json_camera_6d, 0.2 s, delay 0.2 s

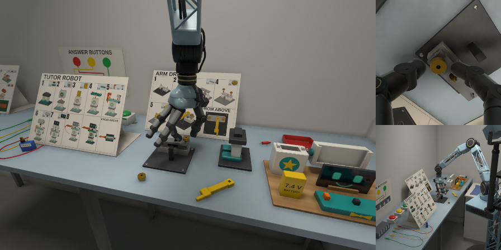R -5 30 617, -2 92 40, -86 19 -48, 34, tips 0 -30 176, 30 120 161, 0 28 178, -30 124 157. Base. Camera 369, 0 -91 -41
{"arm": {"position": [-0.005, 0.030, 0.617], "rotation": [0.515, 0.349, -0.783, -0.857, 0.193, -0.477], "gripper": 0.034, "thumb": [0.000, -0.030, 0.176], "index": [0.030, 0.120, 0.161], "middle": [0.000, 0.028, 0.178], "ring": [-0.030, 0.124, 0.157]}, "base": [0.000, 0.000, 0.000]}

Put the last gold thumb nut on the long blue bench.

{"arm": {"position": [-0.005, 0.037, 0.620], "rotation": [0.520, 0.346, -0.781, -0.854, 0.202, -0.479], "gripper": 0.035, "thumb": [0.000, -0.030, 0.176], "index": [0.030, 0.124, 0.157], "middle": [0.000, 0.027, 0.178], "ring": [-0.030, 0.124, 0.157]}, "base": [0.000, 0.000, 0.000]}
